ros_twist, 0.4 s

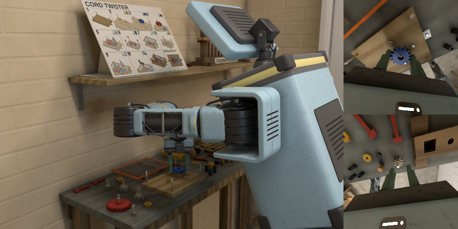R 373 -298 70, 0 -1 -100, 0 -100 1, 31. L 425 21 54, 0 0 -100, -70 -71 0, 51. Base. Camera -363 1039 540, 61 -76 -21, -78 -63 -1

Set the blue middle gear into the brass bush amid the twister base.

right_twist: {linear: {x: 0.000, y: 0.000, z: 0.000}, angular: {x: 0.00, y: 0.00, z: 0.00}}
right_gripper: {position: 0.031}
left_twist: {linear: {x: -0.001, y: -0.001, z: -0.027}, angular: {x: 0.00, y: 0.00, z: 0.00}}
left_gripper: {position: 0.041}
cmd_vel: {linear: {x: 0.000, y: 0.000}, angular: {z: 0.000}}
